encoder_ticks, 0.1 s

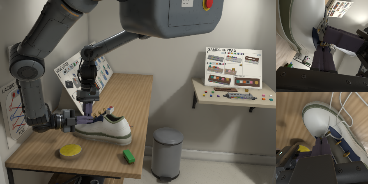R joints 57 -1 -98 56 -62 -11 151, 406 60 98, -14 16 -98, -15 -98 -14, 5. L joints 42 25 -112 45 11 71 -31, 364 77 103, -25 -96 -14, 26 -21 94, 4. Torso joints 644. Base. Camera -542 642 648, 68 -64 -36, -68 -73 3
2696,2040,933,2683,1346,1925,3766,5,2520,2330,771,2562,2176,2861,1698,4,644,0,0,2048

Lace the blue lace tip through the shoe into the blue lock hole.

2696,2039,932,2680,1346,1926,3765,2,2520,2328,772,2558,2175,2863,1698,1,644,0,0,2048
